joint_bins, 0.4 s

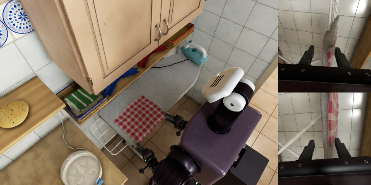R joints -13 32 -59 69 57 15 -42, 373 -234 863, 97 10 -23, 23 3 97, 52. L joints -4 17 -74 62 63 8 -49, 375 71 863, 96 -17 -23, 22 -4 97, 52. Torso joints 944. Base. Camera 41 399 2140, 40 -42 -81, -74 -68 -2

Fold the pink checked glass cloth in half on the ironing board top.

131 111 135 101 144 157 139 101 129 112 134 98 143 157 142 102 128 128 128 128
